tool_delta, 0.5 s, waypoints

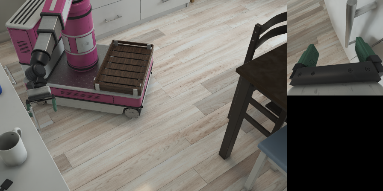R -445 1022 901, 25 50 -83, -96 0 -29, 94. Camera 1733, 0 72 70, 100 0 0

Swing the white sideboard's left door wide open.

R516499536503500498500
